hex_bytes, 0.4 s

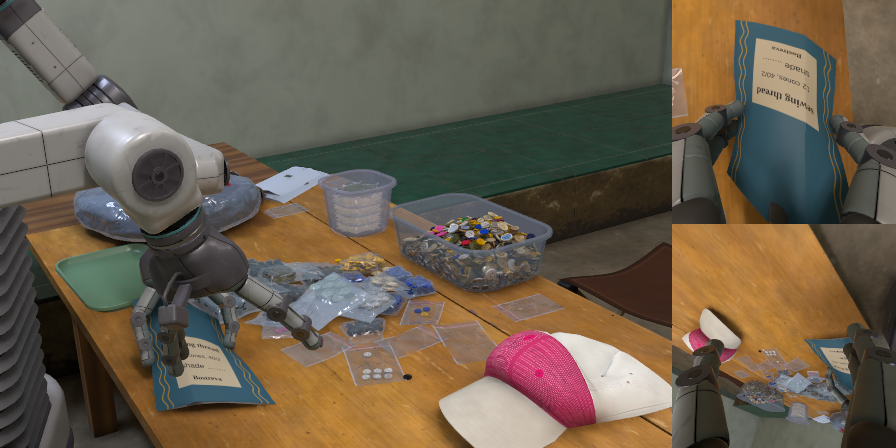R -114 424 804, 27 92 28, -96 21 20, 126, tips 0 -75 146, 12 74 147, -12 74 147. L -218 555 1060, 18 88 -44, -92 0 -39, 93, tips 0 58 145, 12 -49 146, -12 -54 146. Camera 590, -1 34 94, 100 4 0

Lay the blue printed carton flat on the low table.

7FA8027FF8708975CA0008008008008008008008008008007BE80384F80F7E980A627800800800800800800800800800
